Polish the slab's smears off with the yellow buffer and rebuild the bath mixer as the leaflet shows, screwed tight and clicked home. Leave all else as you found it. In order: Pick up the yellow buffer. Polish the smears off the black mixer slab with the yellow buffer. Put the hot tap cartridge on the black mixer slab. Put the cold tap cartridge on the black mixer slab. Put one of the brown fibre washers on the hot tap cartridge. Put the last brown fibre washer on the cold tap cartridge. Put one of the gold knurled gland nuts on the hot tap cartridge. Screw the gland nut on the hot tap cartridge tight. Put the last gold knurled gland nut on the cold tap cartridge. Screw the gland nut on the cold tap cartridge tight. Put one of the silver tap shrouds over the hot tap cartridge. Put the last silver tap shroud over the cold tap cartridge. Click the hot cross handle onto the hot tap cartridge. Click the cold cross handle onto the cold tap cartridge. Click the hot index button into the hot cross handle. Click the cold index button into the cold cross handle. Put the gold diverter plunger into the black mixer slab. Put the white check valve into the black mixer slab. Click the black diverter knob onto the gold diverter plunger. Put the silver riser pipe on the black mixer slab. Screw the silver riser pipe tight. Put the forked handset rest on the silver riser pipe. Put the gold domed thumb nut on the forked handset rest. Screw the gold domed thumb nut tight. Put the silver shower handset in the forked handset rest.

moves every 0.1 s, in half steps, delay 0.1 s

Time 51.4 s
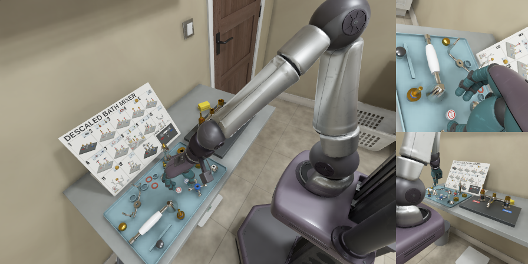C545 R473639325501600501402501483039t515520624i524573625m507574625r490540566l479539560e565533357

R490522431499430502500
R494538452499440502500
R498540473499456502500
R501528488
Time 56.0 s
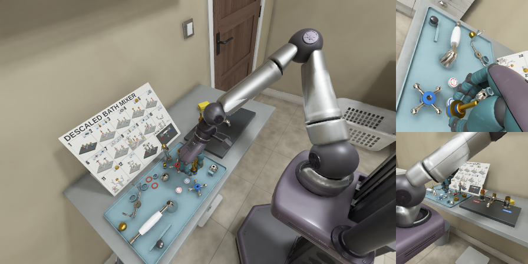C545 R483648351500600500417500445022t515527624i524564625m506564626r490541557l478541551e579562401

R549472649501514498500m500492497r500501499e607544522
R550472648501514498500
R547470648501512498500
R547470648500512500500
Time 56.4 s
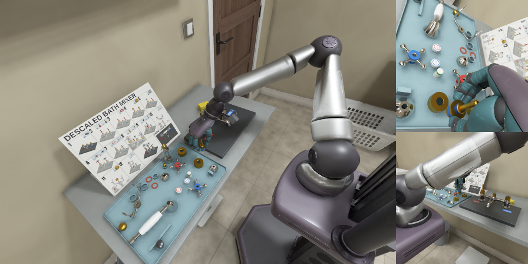C545 R491644376500600500412500452022t515527624i524564625m506564626r490542556l478542551e598570406

R547470648500514500500
R548470646500514500500e552532502
R548470646501514498500e540532503
R548472646500512500500
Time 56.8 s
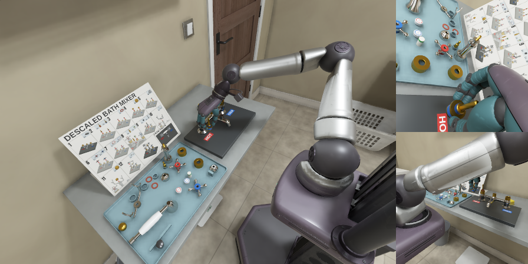C545 R499639402499600500409500459022t515527624i524564625m506564626r490543556l478542551e610576407

R548472646501512498500
R548470646500514500500
R548470646501514498500
R547472645500514500500e486522515
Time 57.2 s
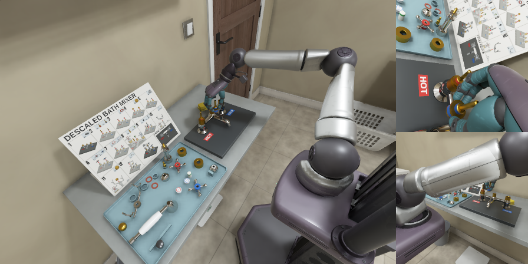C545 R507634427500600500406500466022t515527624i524564625m506564626r490543556l478542551e614581408

R543478637501512498500e479524517
R534500603501510498500
R522524563
R510528526
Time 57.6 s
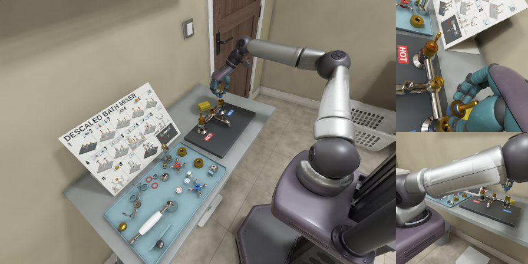C545 R514631450500600499404500473022t515527624i524564625m506564626r490543556l478542551e611584410

hold
hold
hold
R500498497
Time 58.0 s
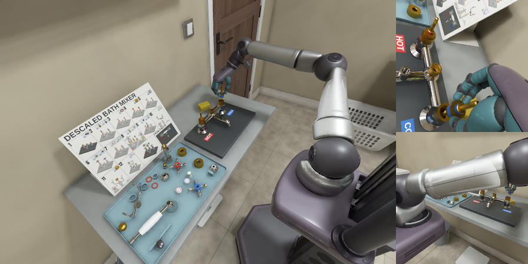C545 R515635454500600500404500474022t515527624i524564625m506564626r490543556l478542551e611586411

hold
hold
hold
R498496496
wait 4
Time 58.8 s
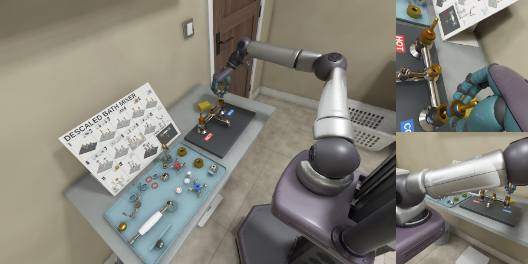C545 R515634454500600500404500474022t515527624i524564625m506564626r490543556l478542551e610586411

R498516496503500502500
R496534495505500504500
R496540495505500504500
R498532496
hold
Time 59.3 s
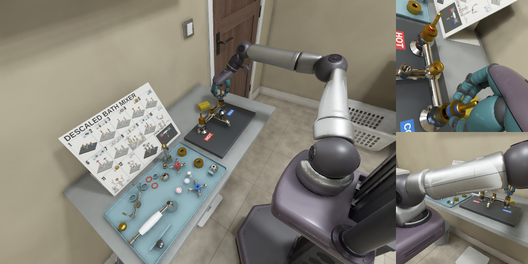C545 R514639454499600502404500474022t515527624i524564625m506564626r490543556l478542551e612588411

hold
Rt501514497i498495499
hold
hold
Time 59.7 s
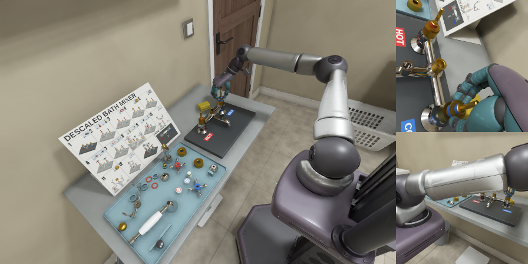C545 R514641454499600502403499474022t515527624i524564625m506564626r490543556l478542551e612589411

hold
Rt501507498i500497499m500496498
Rt500500499i501500500m500499500
Rt500498500i500502500m500502500
Rt500496500i500504500m500504500
Rt500496500i499506500m500507500r500499502l500499501
Ri500504500r500497503l500500503
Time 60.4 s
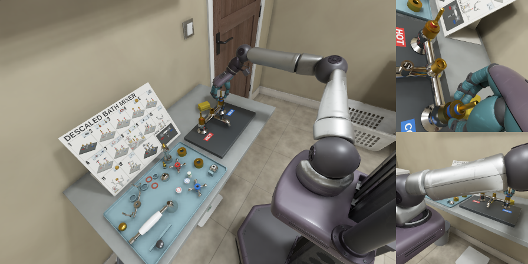C545 R514641454499600502404499474029t515523624i523567625m506567626r490543556l478542551e612589411

Rt500499500m500503500r500498506l500499504
Rt500501500r500499504
R501490498498500499500l501498505
R503476500497500498500r500500502l501498503
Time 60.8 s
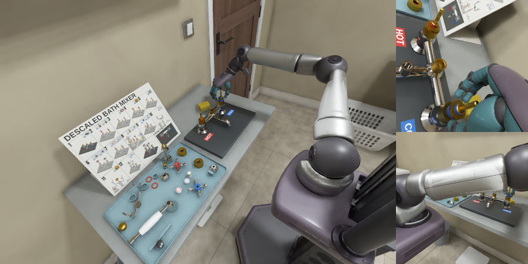C545 R514641454499600502404499474034t515522624i523570625m506571626r490540561l478541555e612589411

R503468500497500498500r500500502l501499503
R501474498r500500502
R502486497498500499500r500500502
Rr500500502l500500501
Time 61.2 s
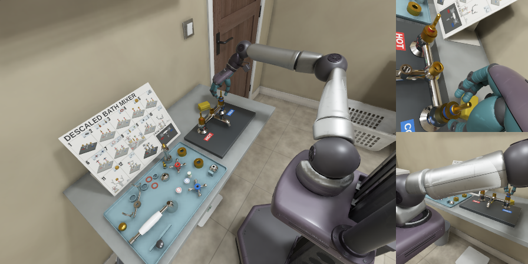C545 R515637454500600501404500474034t515522624i523570625m506571626r490540564l479539559e611587411

hold
hold
Rt500511500i500490500m500494500
hold
Rt500505500i500495500m500494500
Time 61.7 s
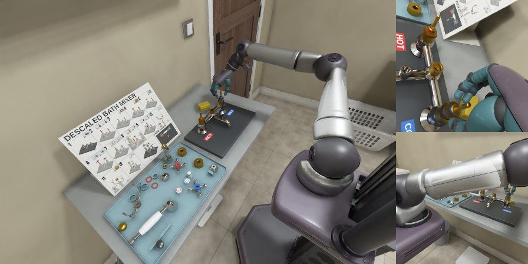C545 R515637454500600500404500474024t515528624i524565626m506568626r490540565l479539560e611587411

Rt500503500i500497500m500494500
Rt500502499m500498499
Rt501508498i500495499m500497498r500501499l500500498
Rt500502499i500498499m500498499r500500501l501500500
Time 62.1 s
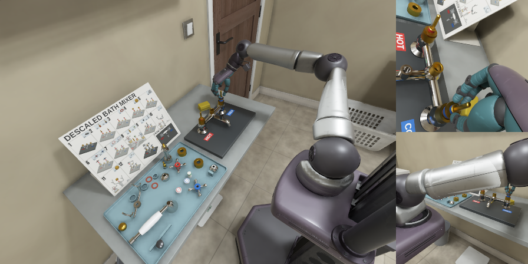C545 R515637454500600500404500474013t515533624i524560626m506562625r490540565l479539560e611587411

Rt500505499i500497499m500496499r500500499l500500499
Rt500508498i499496499m499494499r500500497l501500497
Rt501510497m499494498r500500497l501500497
R500504497t500495502i500504501m500502502r500500502l500500502
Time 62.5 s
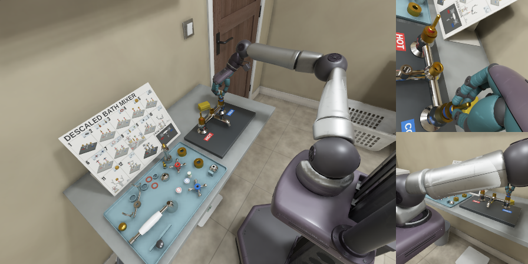C545 R515637454500600500404500474002t515539623i523556624m506557624r490540563l479539557e611587411

R498510496t499492502r500500502l500500502
R498520496t499491502i501505501r500500502
R500526497t500497501i501502501m500504502r500500501l500500501
R502532497m501506502e504522505
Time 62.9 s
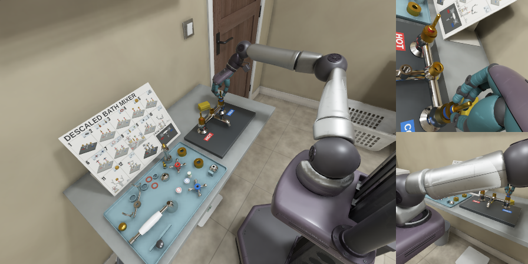C545 R514638454499600501404500474012t515532625i524561625m506557623r490540565l479539559e611587411

R506534499t500502500i500499500m501505503
R510536497
R511540499m501504504
R514546498
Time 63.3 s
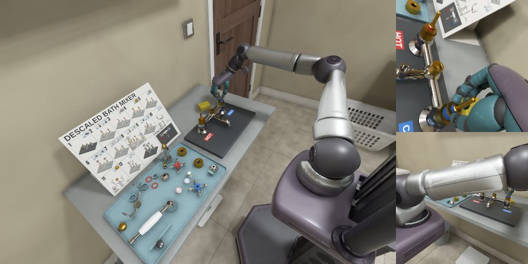C545 R514640454498600501403498474012t515532625i524560626m506558621r490540566l479539560e611589412

R516552499t500502499
R514544498m500507507
R511536499
R510532500498500496500t501503499m500509509
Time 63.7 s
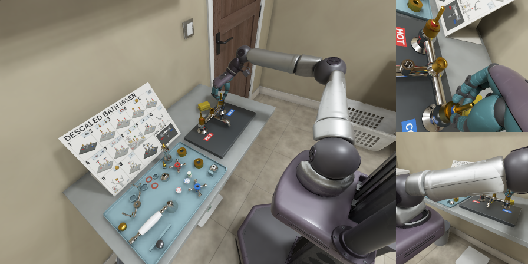C545 R514642454498600501404499474011t514532625i524560626m506555619r490540566l479539560e612591412

Rt501506498i499497499m500510507
R510532503t502512497i499495498m500507505r500501498l500501498
Rt502516495i499493497m500504504r500500497l501500497
R509522502498504496500t502513496i499495498m500504505r500500497l501500497
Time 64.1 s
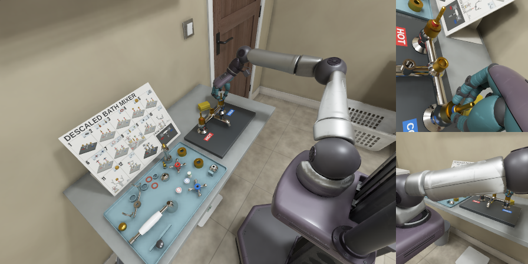C545 R515643454498600501404498474009t515533624i523559625m506556618r490540565l478539558e612591412

R503482500498520496500t501507498i500497499m501506506r500500497l501500498
R496436495498540496500t501505499i500497500m500504505
R486400482498560499500t500501500i500501500m500500501r500500501l500500501e517400455
R474384462500570500500t499494501i500504500m500497495e509376439
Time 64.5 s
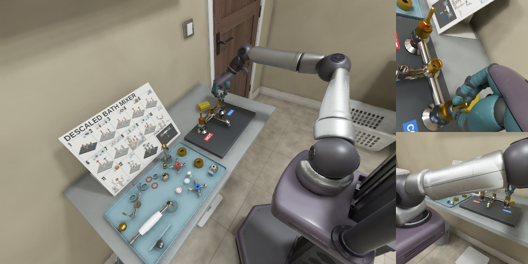C545 R515638454500600500401500487006t515538623i524557625m506560623r490540562l479539556e613587410

R452414428500566500500t499494500i500505500m500499496e494372432
R433454397500556500500t500493501i500506501m500502501r500500501l500500501e471374430
R419488376500544500500i500505501m500504505r500500502l500500502e450384431
R413504367500536500500m500505505e433392430
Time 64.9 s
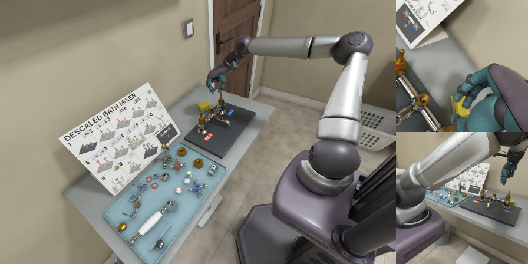C545 R506625442500600500403500524016t514530624i523563625m506559620r490540564l479539558e613566400

R412512366500532500500t500498500m500505503r500500502
R412514366499530502500i500501500m500504502
R412514366499530502500
R413514367500528503500e386424406
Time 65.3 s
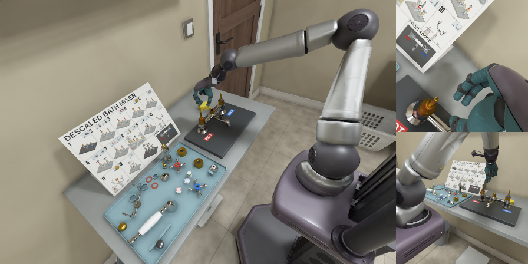C545 R491627419501600500409501542023t515528624i523565625m506565625r490540566l479539559e599548387

R413514367502526501500e387442410
R413516367502524501500e392462424
R413516367500518500500
R413518367499514502500
